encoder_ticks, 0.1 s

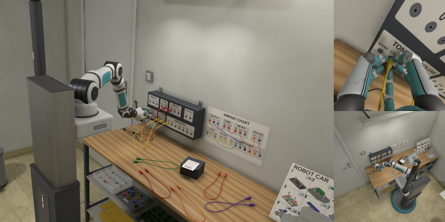R joints -33 77 75 44 -49 88, 782 319 925, 95 0 -32, -10 -95 -29, 29, tips 0 -23 147, 22 -7 146, 13 19 147, -13 18 147, -22 -7 146. Torso joints 837. Base. Camera -544 -1134 1688, 68 65 -34, 71 -70 9
1668,2924,2901,2544,1486,3048,29,0,-23,147,22,-7,146,13,19,147,-13,18,147,-22,-7,146,837,0,0,2048

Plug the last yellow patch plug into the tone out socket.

1663,2967,2876,2511,1401,3081,29,0,-22,147,22,-7,146,13,18,147,-13,18,147,-21,-7,146,837,0,0,2048
